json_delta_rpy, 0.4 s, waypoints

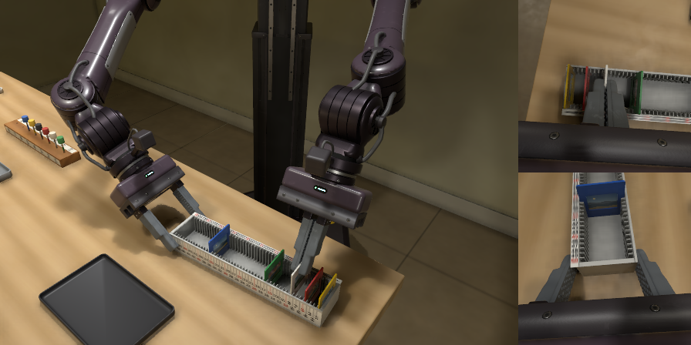R 585 -117 19, 36 67 -65, 88 -47 0, 62. L 684 73 67, 46 -24 -86, -46 -89 0, 1. Camera 1089 56 490, -82 -8 -56, -10 99 0

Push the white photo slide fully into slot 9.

{"right": {"position": {"x": 0.2, "y": 0.2, "z": 0.0}, "rotation": {"roll": 0.0, "pitch": 0.0, "yaw": -0.1}, "grip": 0.47}, "left": {"position": {"x": 0.4, "y": 0.1, "z": -16.8}, "grip": 0.12}}
